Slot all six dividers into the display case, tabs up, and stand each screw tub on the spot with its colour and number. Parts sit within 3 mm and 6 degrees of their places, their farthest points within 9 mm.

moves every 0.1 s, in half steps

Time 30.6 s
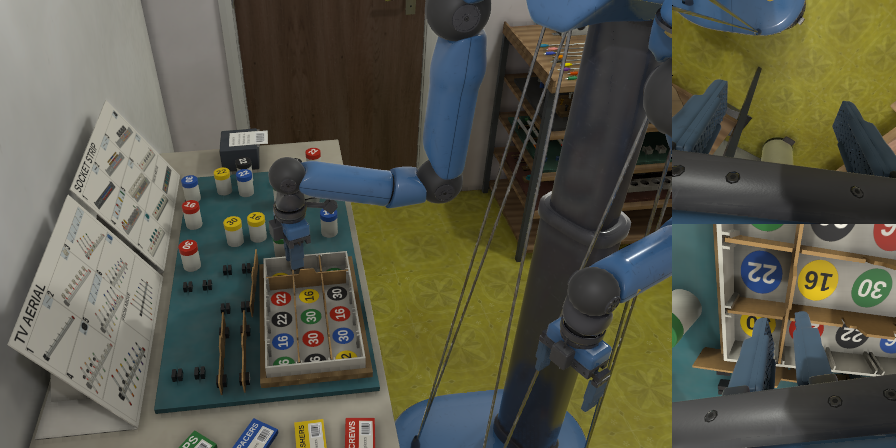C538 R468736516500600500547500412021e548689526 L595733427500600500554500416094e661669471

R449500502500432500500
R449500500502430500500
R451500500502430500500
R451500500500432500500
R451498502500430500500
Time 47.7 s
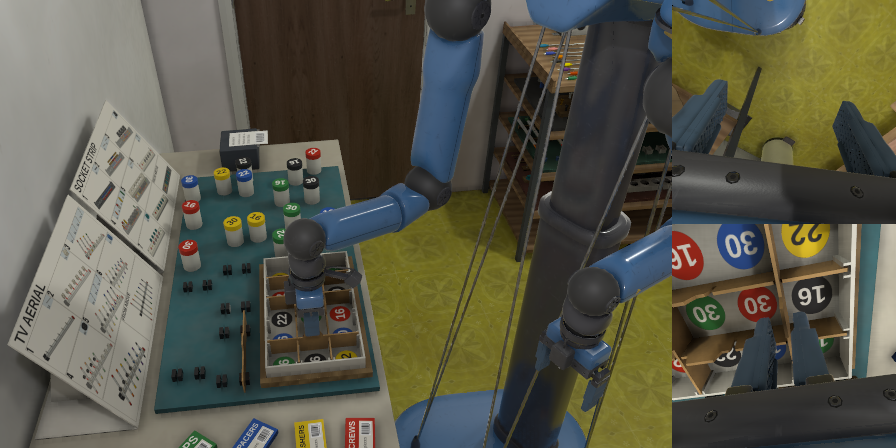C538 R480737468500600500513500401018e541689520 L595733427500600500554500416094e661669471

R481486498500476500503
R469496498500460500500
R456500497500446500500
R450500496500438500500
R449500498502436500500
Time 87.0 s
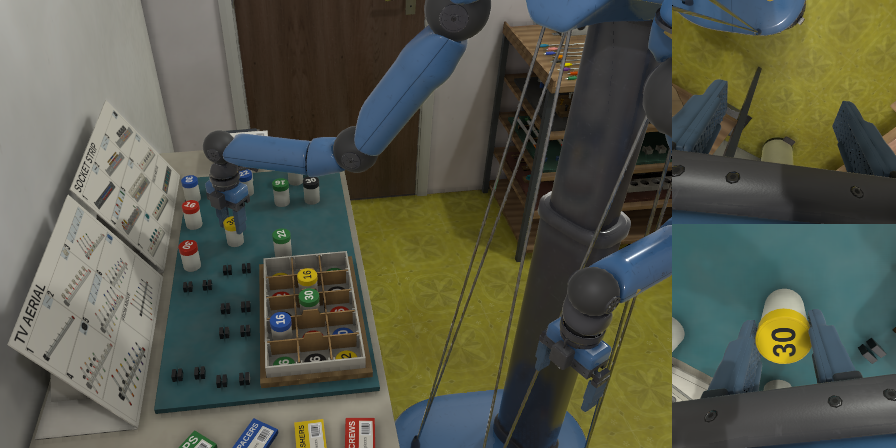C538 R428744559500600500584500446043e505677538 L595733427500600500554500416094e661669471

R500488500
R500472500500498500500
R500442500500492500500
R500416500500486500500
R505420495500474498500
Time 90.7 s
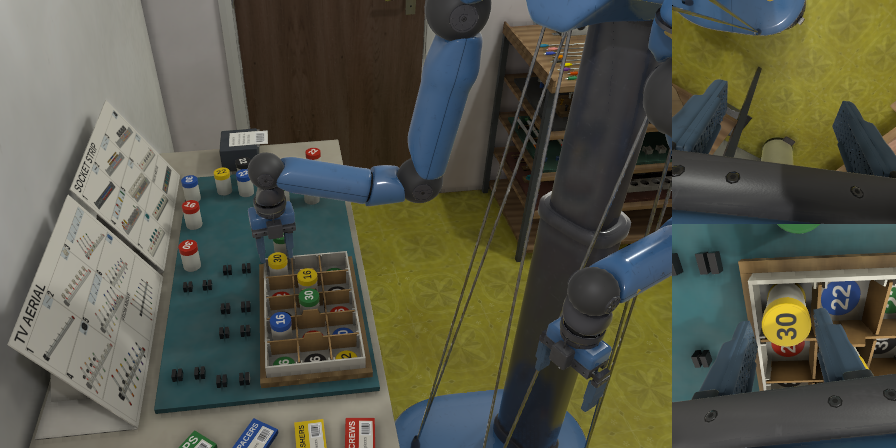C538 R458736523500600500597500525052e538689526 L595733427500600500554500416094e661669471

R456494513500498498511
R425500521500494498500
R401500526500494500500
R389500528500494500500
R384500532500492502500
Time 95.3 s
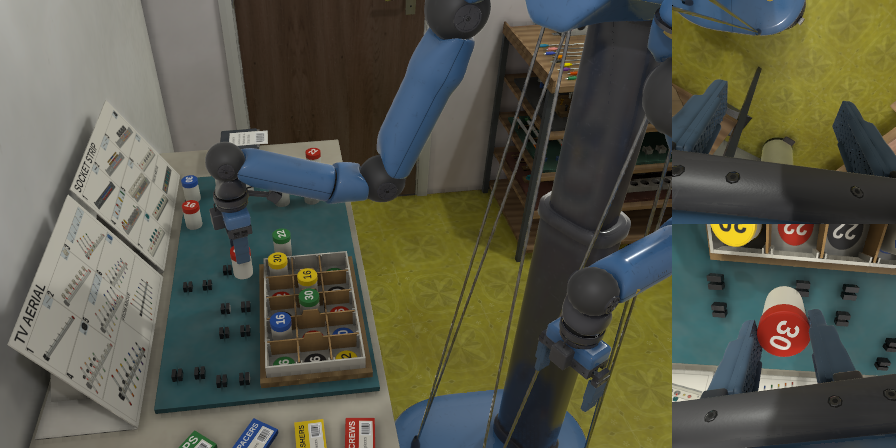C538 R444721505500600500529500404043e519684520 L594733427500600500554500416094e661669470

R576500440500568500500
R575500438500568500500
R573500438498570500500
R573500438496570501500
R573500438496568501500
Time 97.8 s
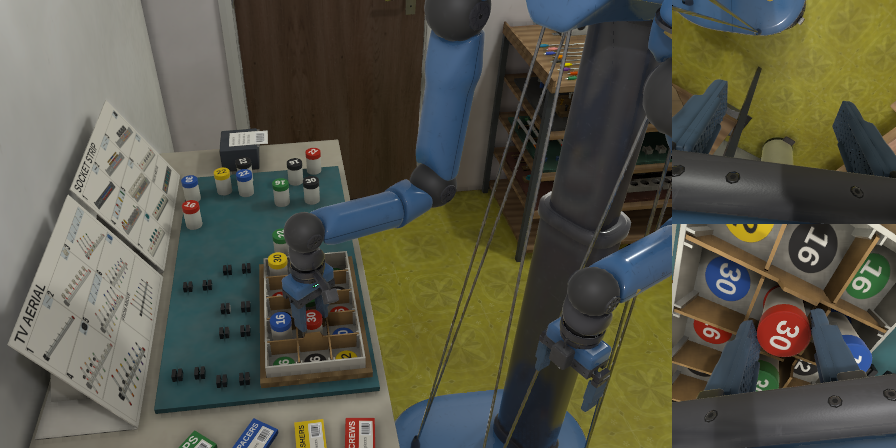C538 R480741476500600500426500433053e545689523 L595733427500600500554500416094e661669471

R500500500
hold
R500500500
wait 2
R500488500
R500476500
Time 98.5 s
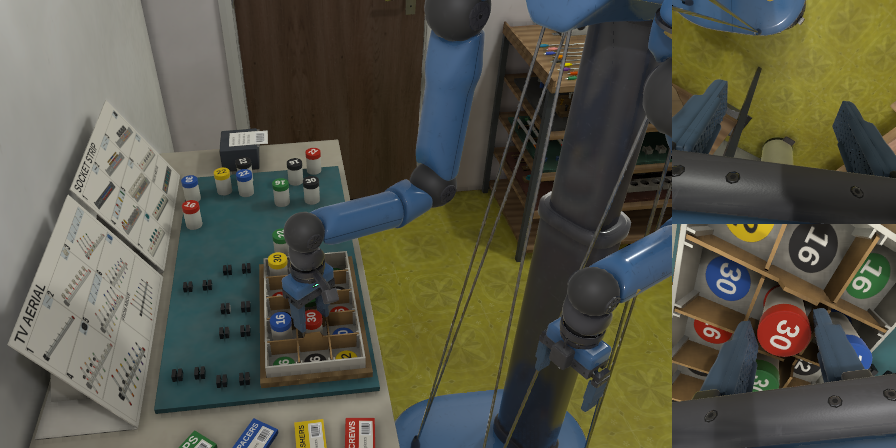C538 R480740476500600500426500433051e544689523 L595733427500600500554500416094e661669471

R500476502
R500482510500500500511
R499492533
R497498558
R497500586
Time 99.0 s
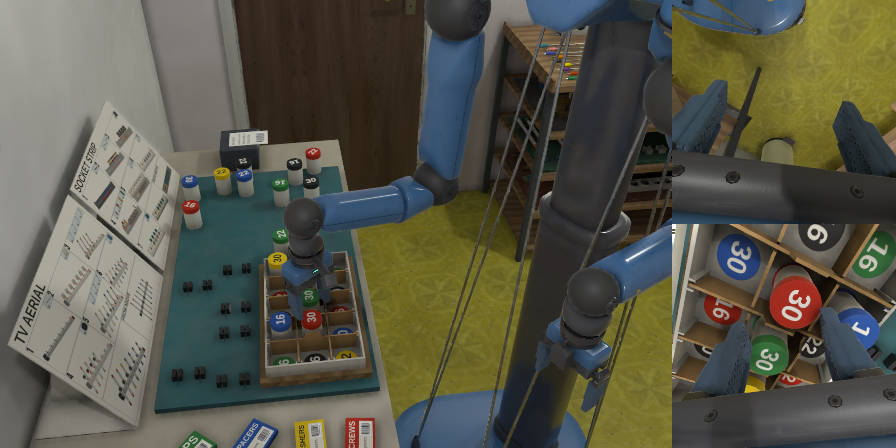C538 R480736483500600500426500433062e547689525 L594733427500600500554500416094e661669471

R497498609
R498498619
R496500619
R496500619
R496500621
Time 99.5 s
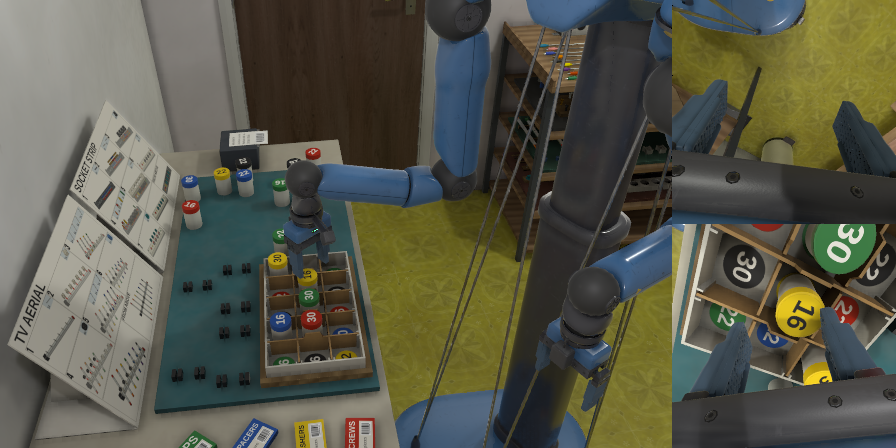C538 R479736515500600499426499433062e556689528 L595733427500600500554500416094e661669471

R496500621
R494500620
R494500620
R496500621
R496500623
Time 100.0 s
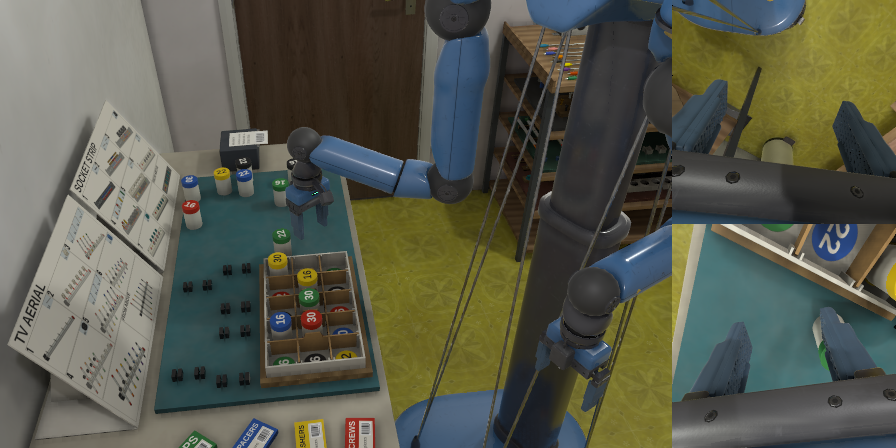C538 R477736548500600499426499433062e553689526 L595733427500600500554500416094e661669471

R494500622
R494500622
R494498622
R494498622
R496500619
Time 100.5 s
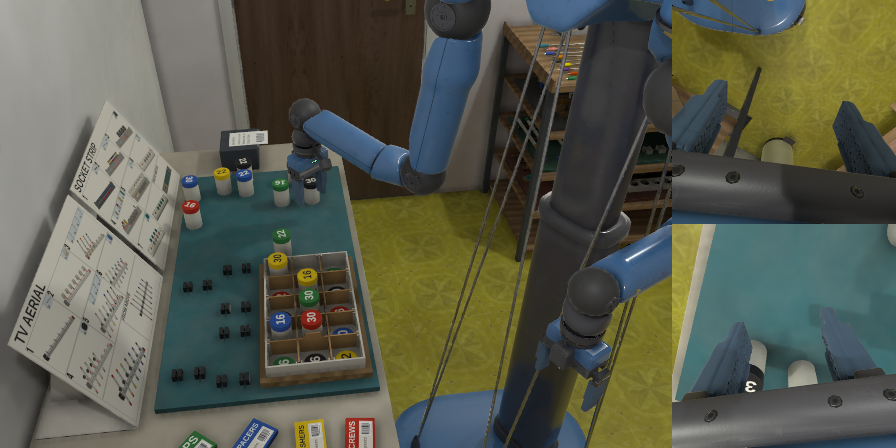C538 R476736582500600499426500433062e539689535 L594733427500600500554500416094e661669471

R495498607
R495498587
R497498556
R497498527
R498498511
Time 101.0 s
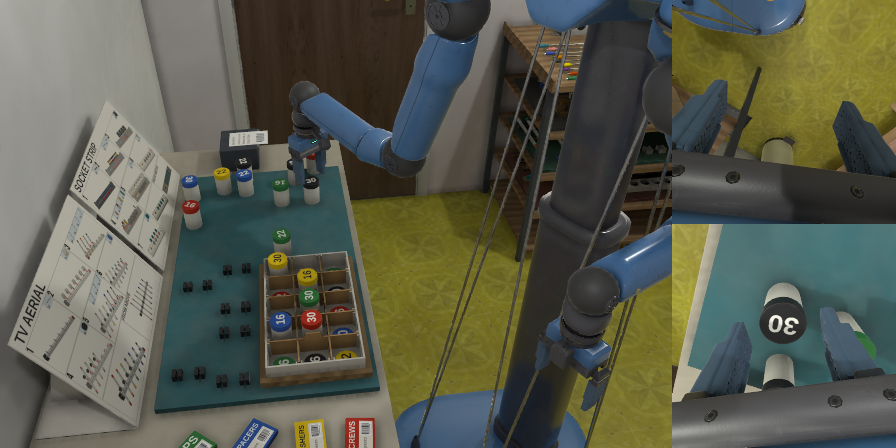C538 R475736601500600499426500433062e531686545 L594733427500600500554500416094e661669471

hold
hold
hold
R500508500
R500518500
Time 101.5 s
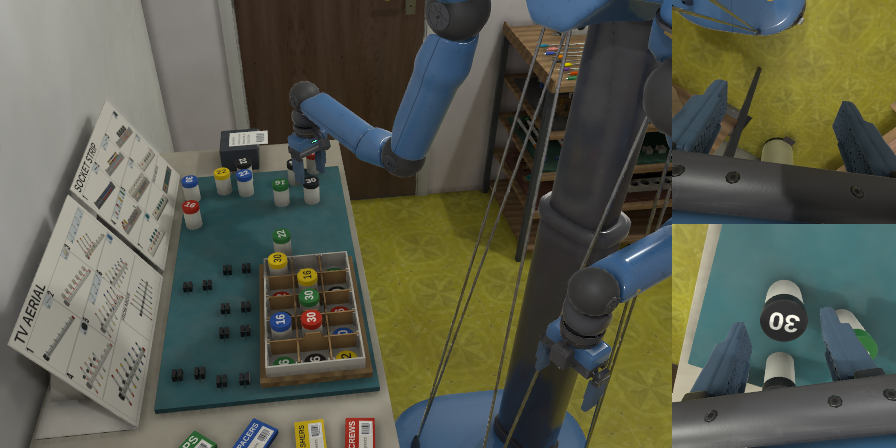C538 R475737602500600500426500433062e531685546 L595733427500600500554500416094e661669471

R500526500
R500530500
R502524498
R500516500500500502470
R500508500
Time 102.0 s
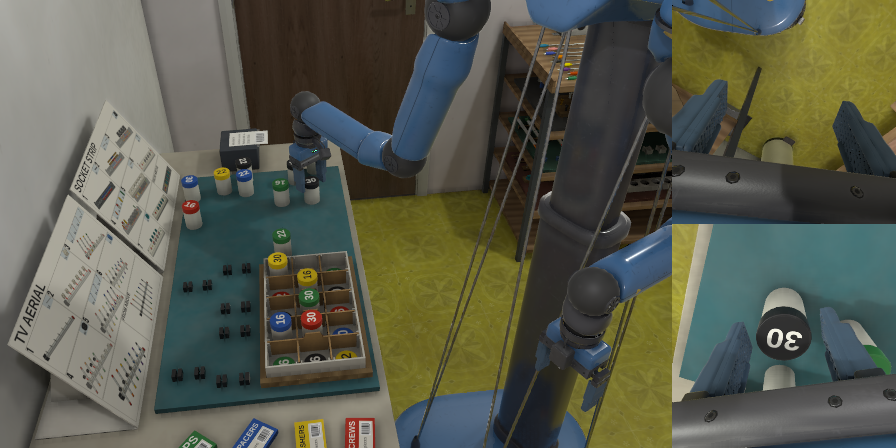C538 R475743602500600500426500433062e531686545 L594733427500600500554500416094e661669471

R500504500
R500502500
hold
hold
hold
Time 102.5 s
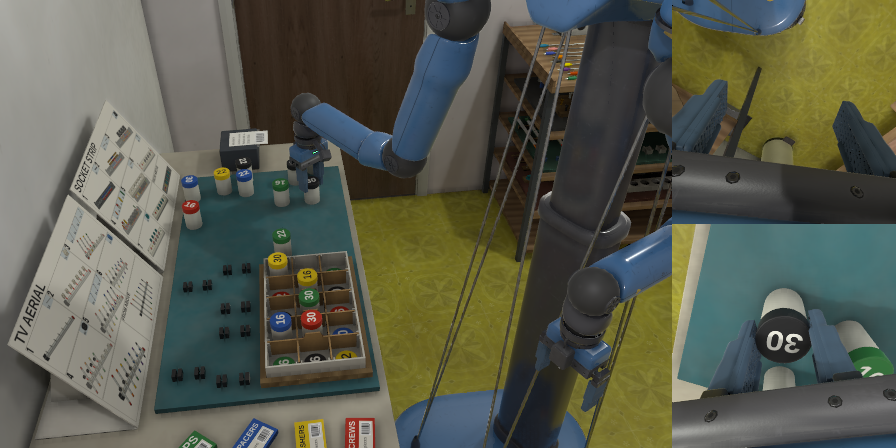C538 R475744602500600500426500433043e532686545 L594733427500600500554500416094e661669471

hold
hold
R500490500
R500476500500498500500
R500446500500494500500
R500422498500488500500
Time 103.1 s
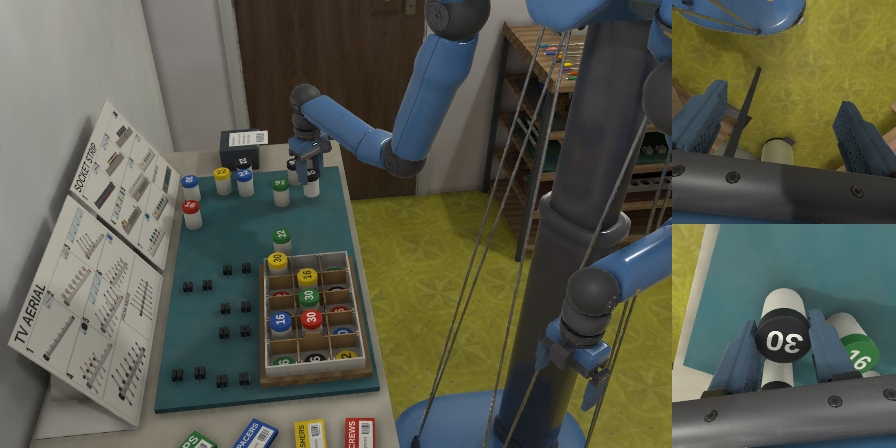C538 R475736602499600500428500430043e532686545 L594733427500600500554500416094e661669471

R499422496500480500500
R498436488500470498500
R491460465500464498500
R485484436500462500500
R483498407500462500500
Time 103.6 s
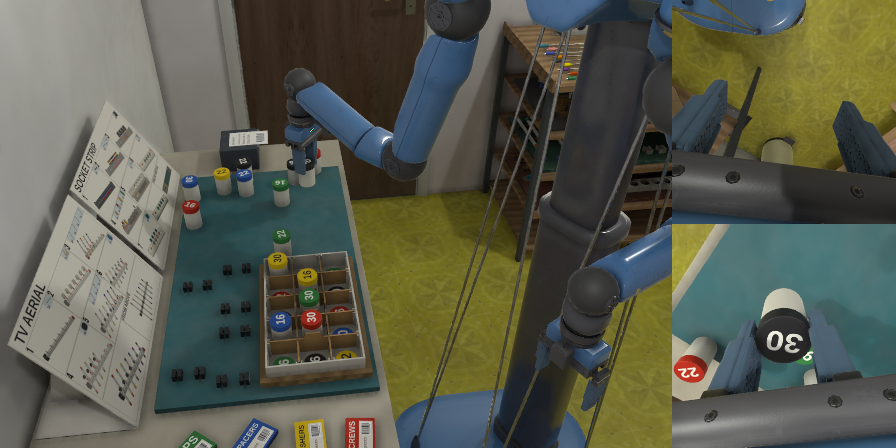C538 R473724591500600500453500412043e531686543 L594733427500600500554500416094e661669470

R485500387500460500500
R492498379500460500500
R498498378498462500500
R506500380498462500500
R515500383498462500500
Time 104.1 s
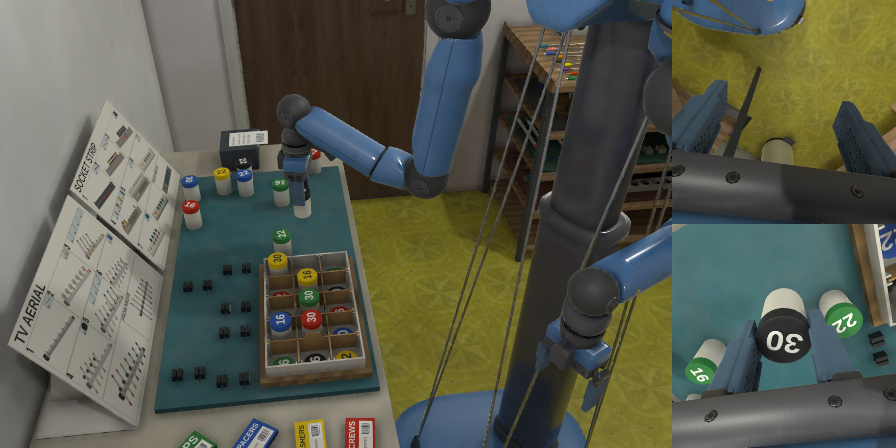C538 R472724561500600501486501401043e542689530 L594733427500600500554500416094e661669470

R521500383498462500500
R530500384498462500500
R538500386498462500500
R545500389498462500500
R552500392498462500500
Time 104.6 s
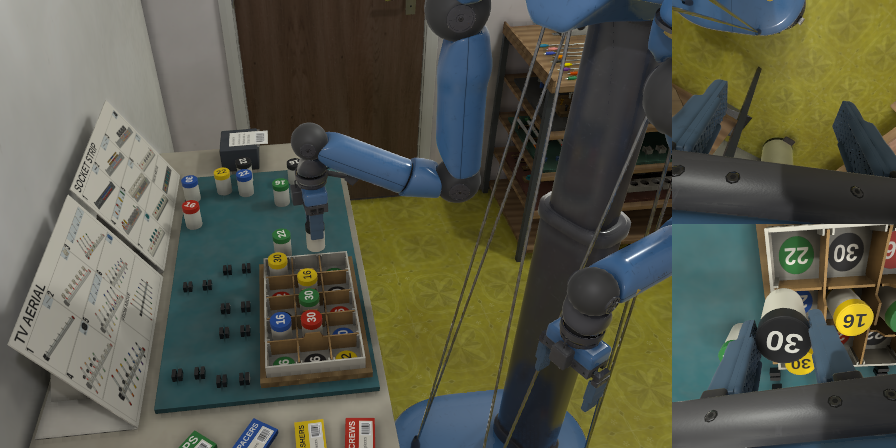C538 R482724526499600501526501404043e558689526 L594733427500600500554500416094e661669470

R555502399498464500500
R549512419498470498500
R538520443500480498500
R520522469500490500500
R506520489
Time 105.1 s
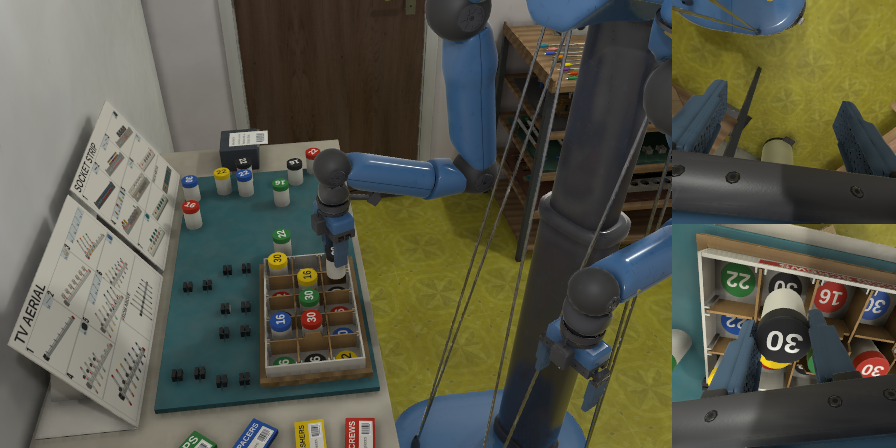C538 R493728510500600501546501411043e567688532 L595733427500600500554500416094e661669470

R500512498
hold
hold
hold
R500512500
R500528500
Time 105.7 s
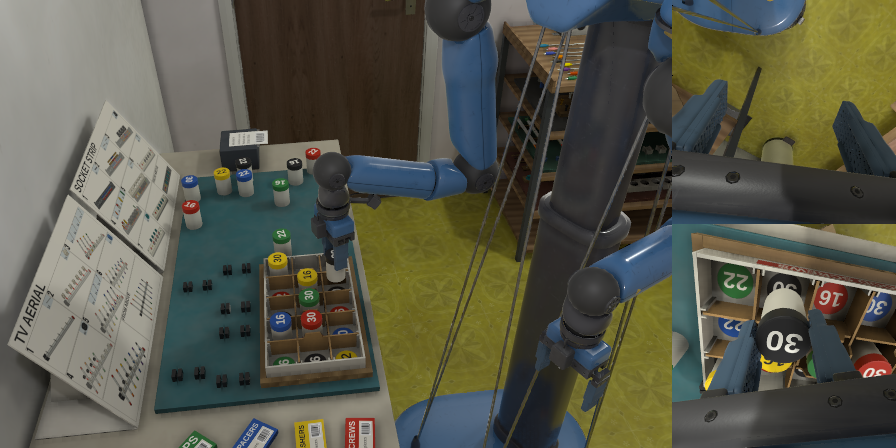C538 R492730510500600500545501411043e568688532 L595733427500600500554500416094e661669471

R500544500
R500552500498500500500
R500546500
R500532500500500500510
R502516500500500500508
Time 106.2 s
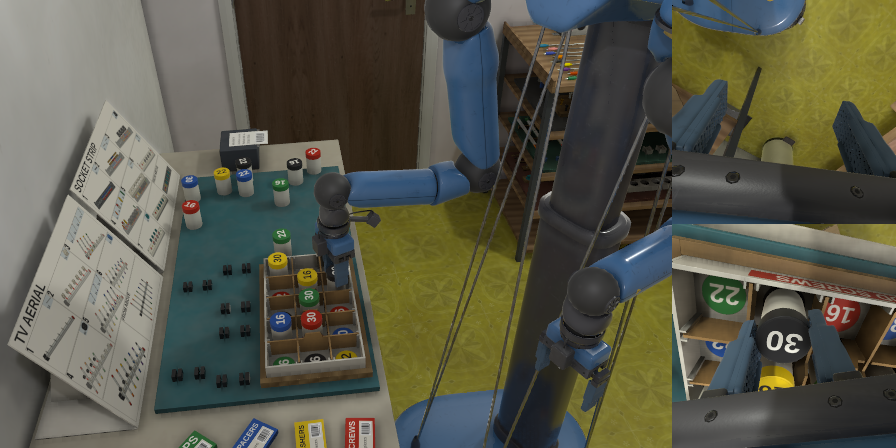C538 R492743510500600500545500411043e569687532 L594733427500600500554500416094e661669471

R500506500
R500502500
hold
hold
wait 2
R500488500
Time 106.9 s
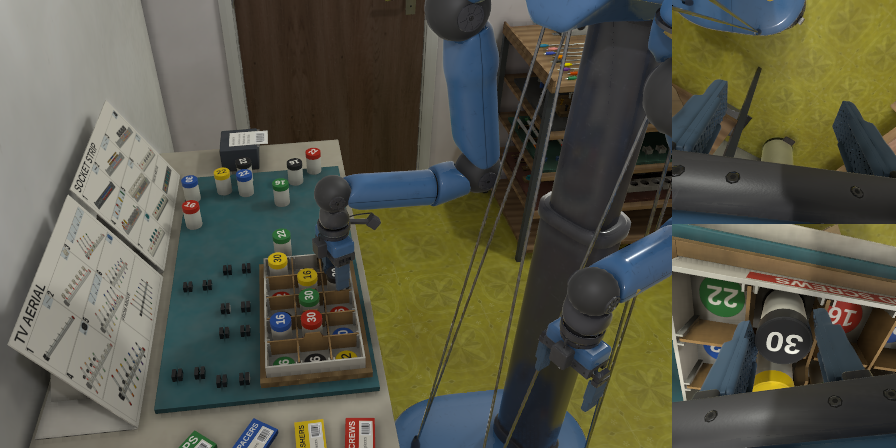C538 R492743510500600500545500411051e569687532 L595733427500600500554500416094e661669471

R500474500
R500468500
R497468505
R486480521
R474492542500500500511
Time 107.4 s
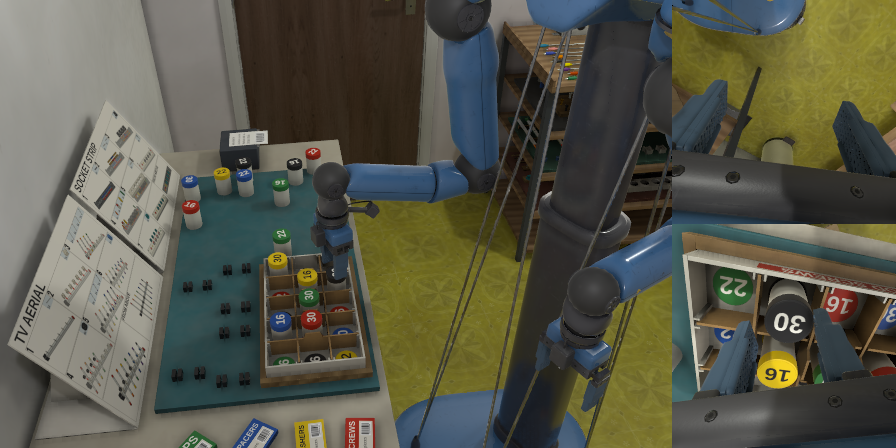C538 R491736512499600500545500411051e568688531 L595733427500600500554500416094e661669471

R459500568
R444500589
R441500602
R442500608502500500500
R445500609
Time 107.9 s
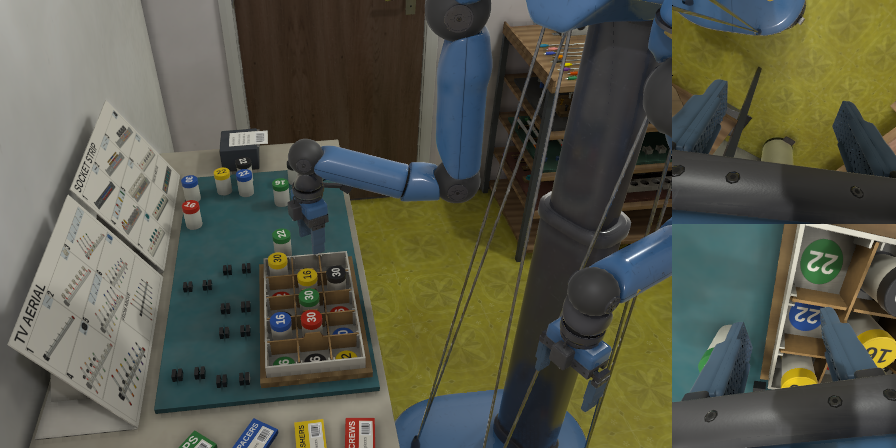C538 R477736536500600499545499411062e555689526 L594733427500600500554500416094e661669471

R449500610
R454500613
R454498613
R456498615
R460500616
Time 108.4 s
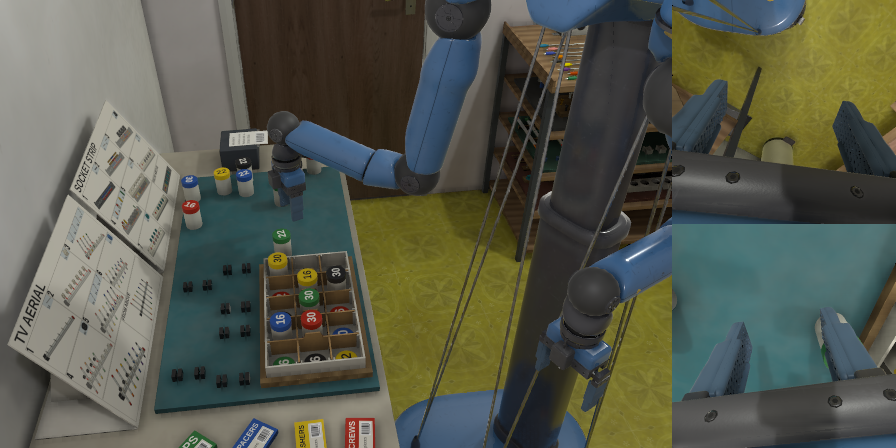C538 R465736564500600499545499411062e535688534 L595733427500600500554500416094e661669471

R465500617
R468500615
R472498604
R479498586
R487498556
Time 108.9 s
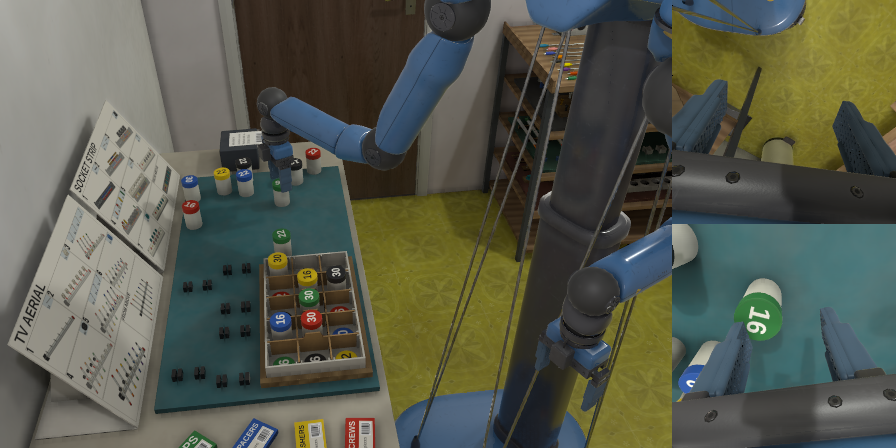C538 R455736596500600499545499411062e520681549 L594733427500600500554500416094e661669471

R493500528
hold
R500498500
hold
hold
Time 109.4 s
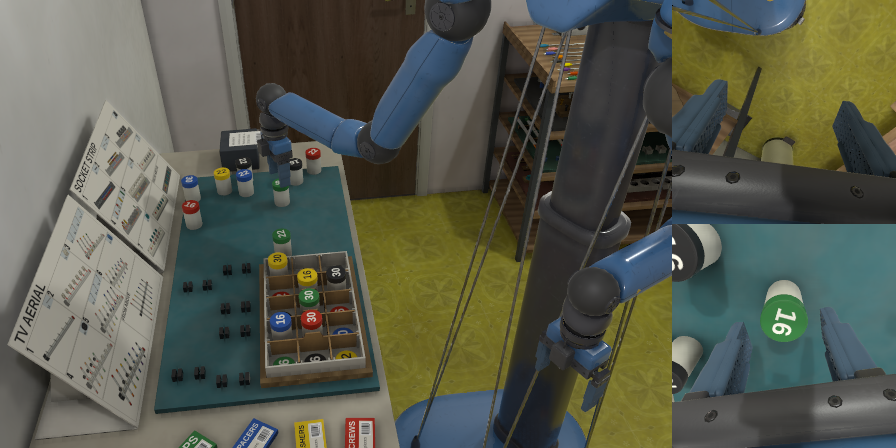C538 R455736600500600500545500411062e518680551 L595733427500600500554500416094e661669471

R498510500
R498518500
R500524500
R500530500
R500524500
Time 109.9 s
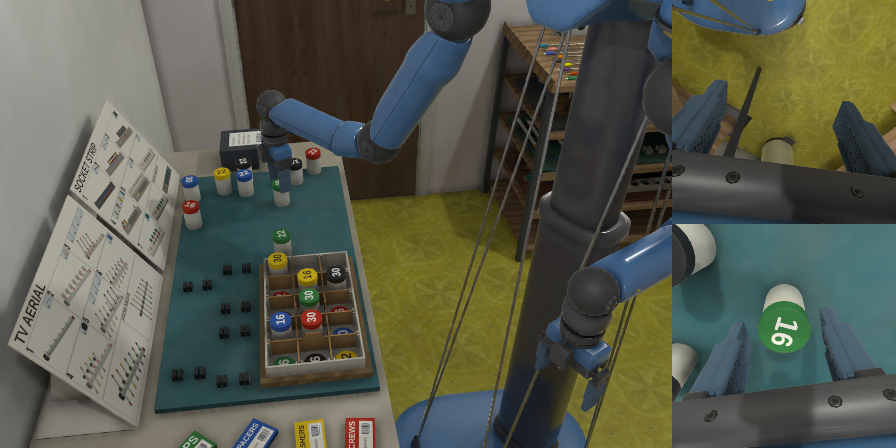C538 R454742600500600500545500411062e518680551 L594733427500600500554500416094e661669471

R500514500500500500470
R500508500
R500506500
hold
hold
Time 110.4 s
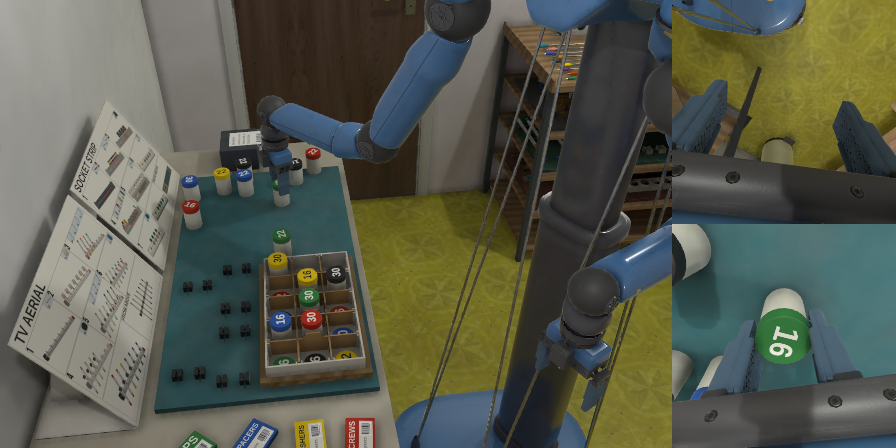C538 R454744600500600500545500411043e518680551 L595733427500600500554500416094e661669471

hold
hold
hold
R500490498
R500476498
R500446500500504500500
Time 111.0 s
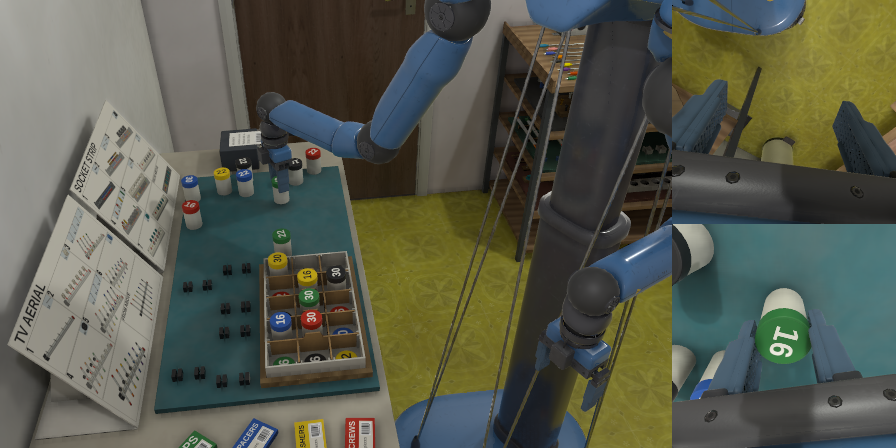C538 R454742600500600500545500411043e518680551 L594733427500600500554500416094e661669471

R502422500500510500500
R502420498500518500500
R502432489500524500500
R501458467500528500500
R504484440500530498500
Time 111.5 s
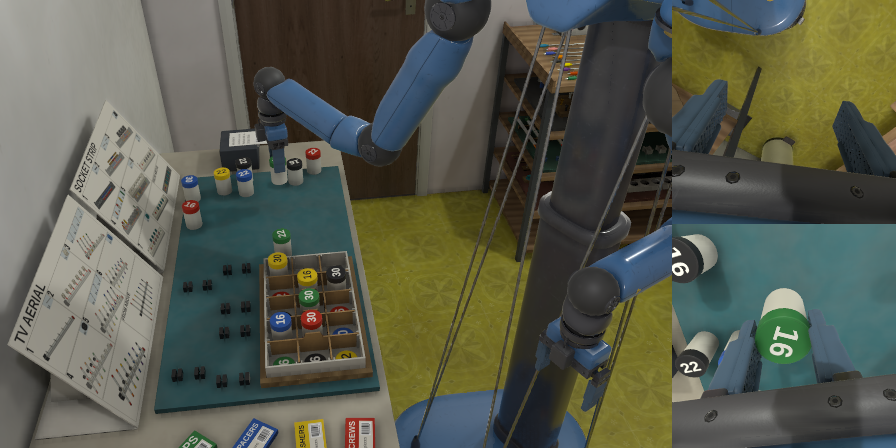C538 R455724595500600500525501403043e518681550 L595733427500600500554500416094e661669470

R506496411500532498500
R508498390500532500500
R510500380498530500500
R510500378498530500500
R508500380498532500500
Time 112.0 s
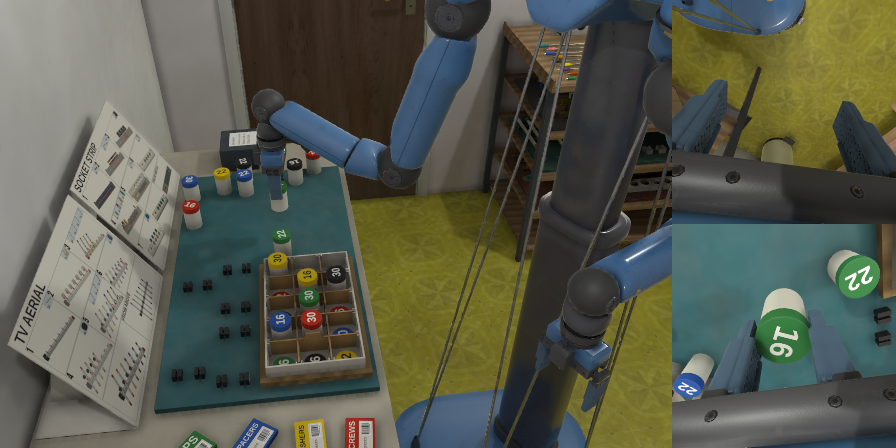C538 R457723563500600501495501400043e528686536 L595733427500600500554500416094e661669470

R508500380498532500500
R508500378498530500500
R508500378500530500500
R508500378500532500500
R510500378498532500500
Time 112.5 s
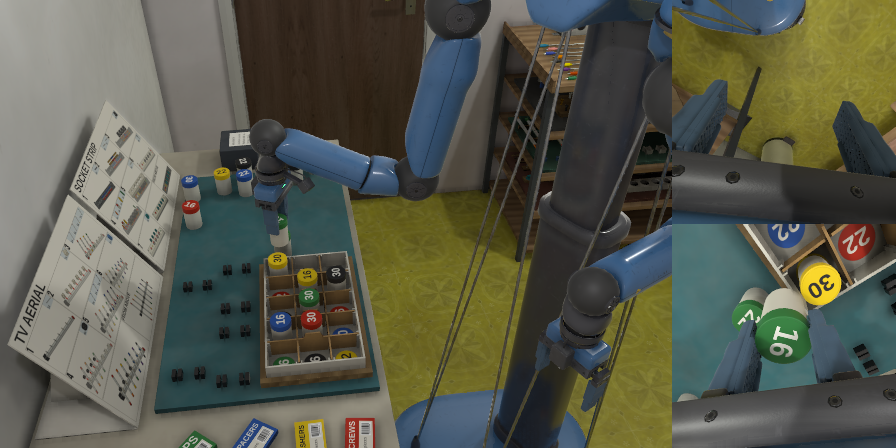C538 R460723530500600501465501406043e536688527 L594733427500600500554500416094e661669470

R510500378498532500500
R508500378498532500500
R506500378498530500500
R506500378498530500500
R508500376498532498500
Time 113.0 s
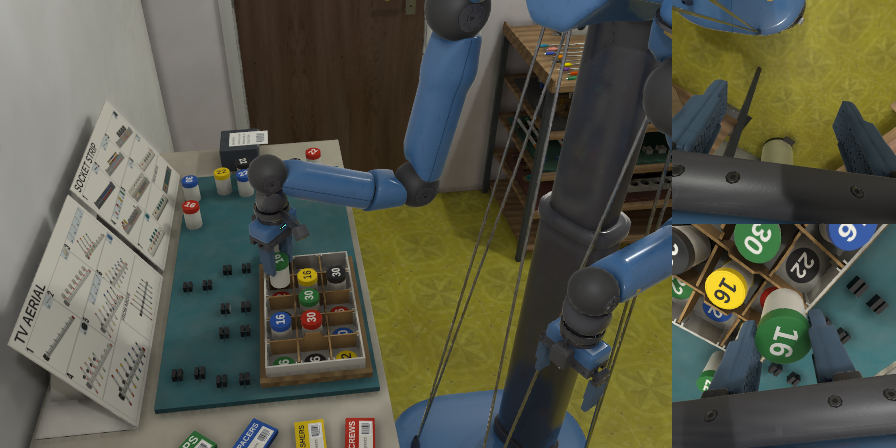C538 R463723499500600501441501419043e536688522 L595733427500600500554500416094e661669470

R508500376498532498500
R506498376498532500500
R506498380498530500500
R507500393498526500500
R506504411498522500500
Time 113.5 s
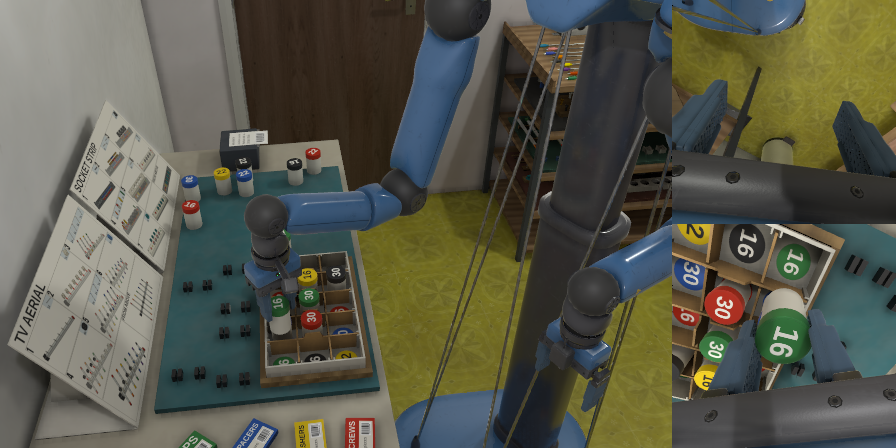C538 R465724464500600500419500441043e528686511 L594733427500600500554500416094e661669470

R503514444498514500500
R501524473500506500500
R498526490
R498520498
R500510500498500500500
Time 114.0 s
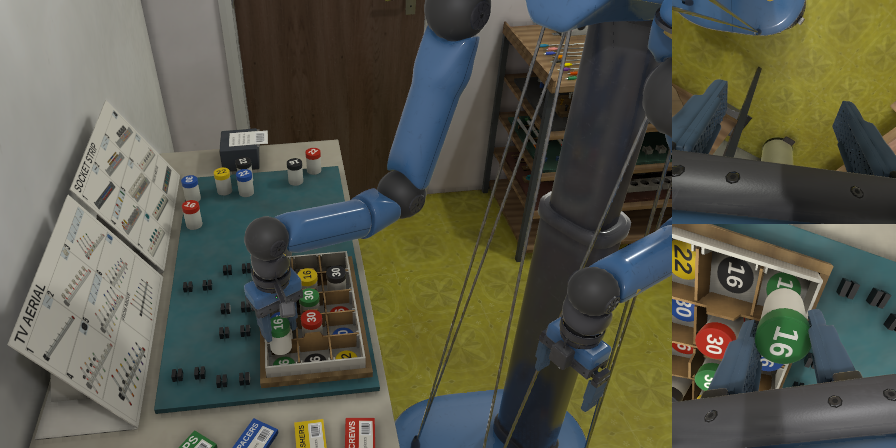C538 R466730459500600500416500445043e527684508 L594733427500600500554500416094e661669471

hold
R500498500
hold
R500500500
R500512500
R500526500
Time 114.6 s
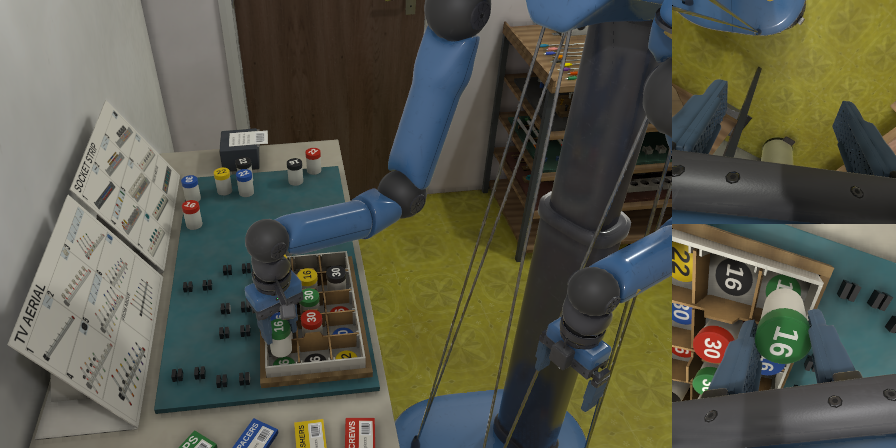C538 R466732459500600500416500445043e527685508 L595733427500600500554500416094e661669471

R500544502
R500554500
R502546500
R502530500500500500510
R500516500500500500509
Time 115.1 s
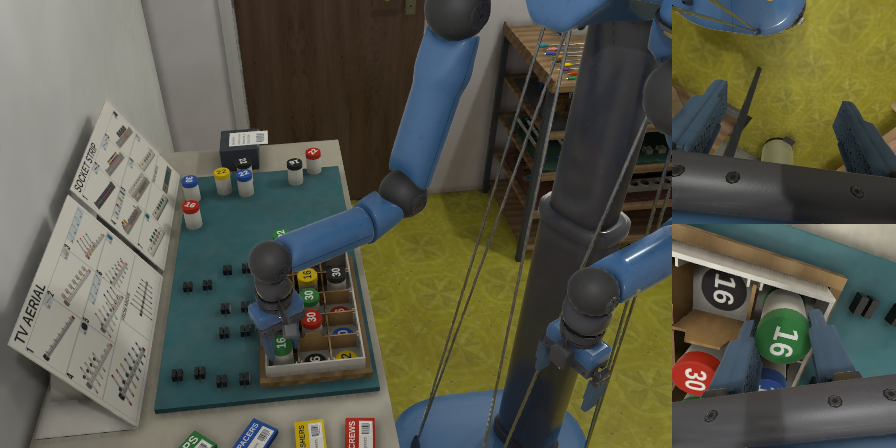C538 R466743459501600500416501445043e528685509 L594733427500600500554500416094e661669471

R500506500
hold
hold
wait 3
R500488500
R500476502
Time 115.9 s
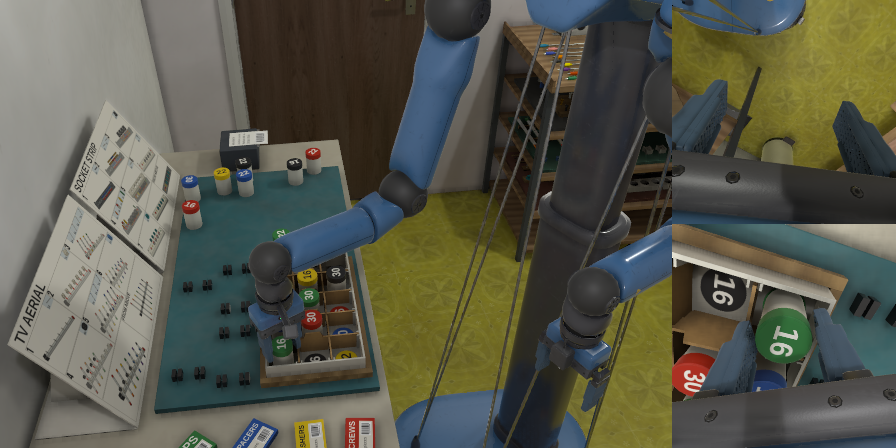C538 R466743459500600500416500445052e528685509 L594733427500600500554500416094e661669471

R500466502
R499466506500498500500
R499478525500494500500
R500492549500490500511
R499500578500482500500
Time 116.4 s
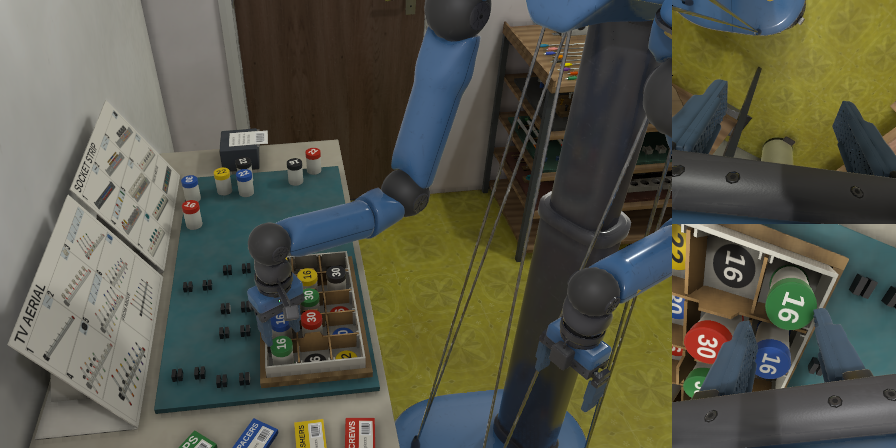C538 R466736465500600500419500442052e530686512 L594733427500600500554500416094e661669471

R498500602500476500500
R499500616500474500500
R500500620502474500500
R498500623502472500500
R498500621500472500500
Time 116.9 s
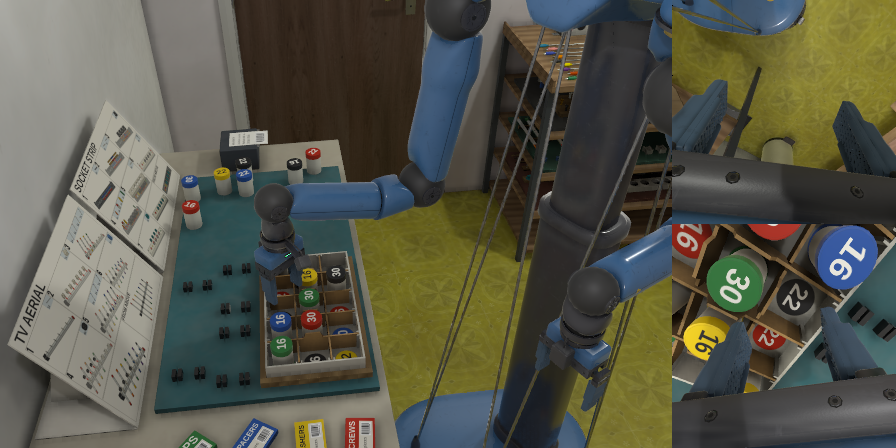C538 R465736496500600499436500423063e539689523 L595733427500600500554500416094e661669471

R498500621502472502500
R498500621502472502500
R498500623502472500500
R498500623502472500500
R498500623502472500500
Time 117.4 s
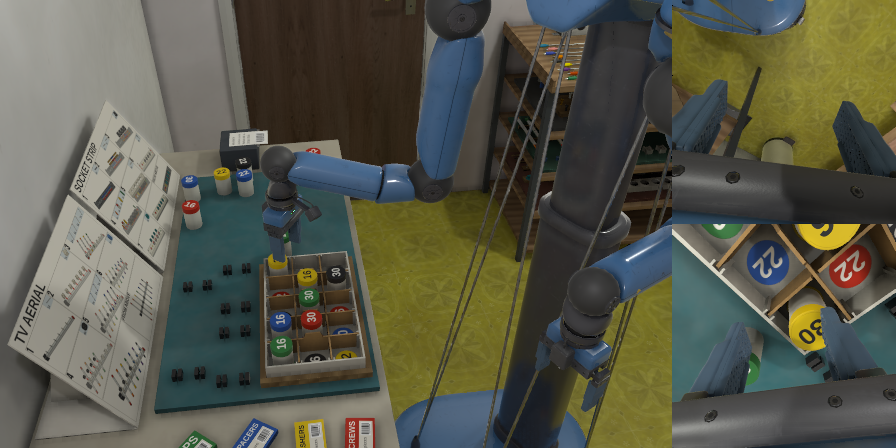C538 R465736530500600499459499409063e544689527 L595733427500600500554500416094e661669471

R498500621502472500500
R496500621502472500500
R496500623502474500500
R496500623502474500500
R496500623502472502500
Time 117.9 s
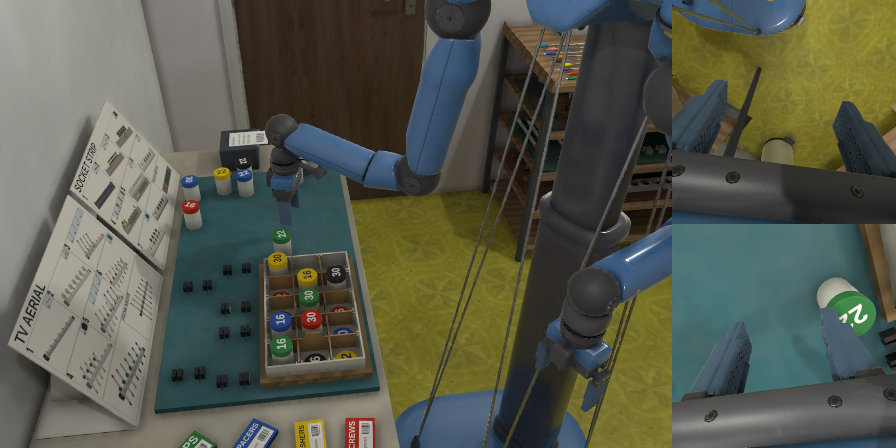C538 R464736564500600499484499401063e536688532 L595733427500600500554500416094e661669471

R496500623502472502500
R496500623502472500500
R496498623502472500500
R496498623502472500500
R496498623502472500500
